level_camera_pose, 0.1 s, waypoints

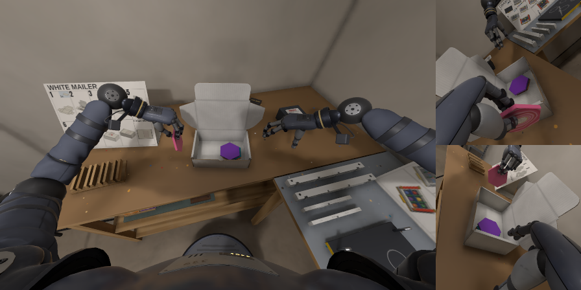R 238 429 362, -19 98 8, -91 -20 35, 96, tips 15 -12 123, 24 106 124, 6 107 125, -10 41 66, -22 39 60. L -163 417 373, 21 98 2, -97 21 -10, 3, tips 15 -37 124, 23 -54 126, 7 -55 125, -10 -42 56, -22 -42 51. Base. Head 1 52. Camera 586, 0 79 62, 100 0 0
R560607340481598508409480535096t500500500i500500500m500500500r500500500l500500500 L459604343521598502403521490003t500500500i500500500m500500500r500500500l500500500 B500500500 E500500

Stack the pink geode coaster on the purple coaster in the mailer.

R560607340481598507409480535096t500501500m500499500 L482604349524597501403524497000t502483494i498509497m499508496r500501501l501500500 E501498
